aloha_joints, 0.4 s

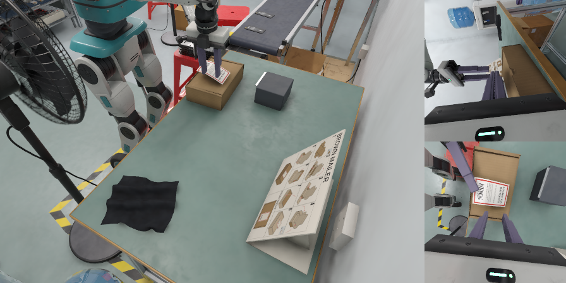R joints 91 29 -110 89 94 -65 -29, 495 -105 860, 2 12 -99, 100 -3 2, 41. L joints 8 33 -53 95 -19 17 -46, 424 -29 829, 50 -86 -7, -4 6 -100, 0. Torso joints 390. Base. Camera 813 -830 1390, -26 60 -75, 92 40 0
[0.133, 0.576, -0.922, 1.652, -0.325, 0.296, -0.811, 0.00, 1.593, 0.498, -1.913, 1.562, 1.636, -1.126, -0.502, 0.32, 0.390, 0.000, 0.000, 0.000]

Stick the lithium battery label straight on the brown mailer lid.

[0.111, 0.531, -0.900, 1.575, -0.332, 0.344, -0.846, 0.00, 1.506, 0.189, -1.914, 1.238, 1.658, -1.224, -0.501, 0.20, 0.390, 0.000, 0.000, -0.001]
